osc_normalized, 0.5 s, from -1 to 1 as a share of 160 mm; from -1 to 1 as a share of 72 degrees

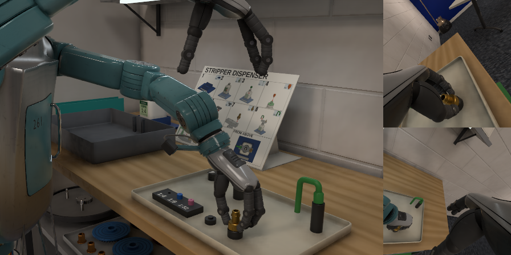R 502 -281 334, 0 0 -100, 100 0 0, 96, tips 15 -12 123, 21 106 124, 4 106 125. L 549 -202 37, 0 1 -100, -75 66 1, 19, tips 15 -29 124, 24 -62 125, 7 -63 125. Base. Camera 396 -870 381, 10 97 -23, 100 -10 1

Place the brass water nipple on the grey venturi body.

[0.000, 0.000, 0.000, 0.000, 0.000, 0.000, -1.00, 0.000, 0.000, 0.000, 0.000, 0.000, 0.000, 0.000, 0.000, 0.000, 0.000, -0.001, 0.127, 0.000, 0.000, 0.000, 0.92, 0.000, 0.000, 0.000, 0.000, 0.000, 0.000, 0.000, 0.000, 0.000, 0.000, 0.000, 0.000]
